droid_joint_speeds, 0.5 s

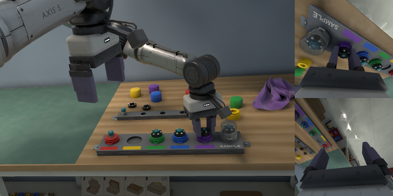R joints 79 11 -83 101 80 -97 89, 446 50 292, 0 0 -100, 0 -100 0, 94. L joints 41 37 -50 74 53 -85 -29, 563 328 51, 0 0 -100, -81 -59 0, 29. Torso joints 461. Base. Camera 772 -411 500, -41 82 -41, 91 40 -11

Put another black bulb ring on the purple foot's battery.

[0.00, 0.00, 0.00, 0.00, 0.00, 0.00, 0.00, 0.00, 0.00, 0.00, 0.00, -0.01, 0.00, 0.01, 0.00, 0.55, 0.000, 0.000, 0.000, 0.000]
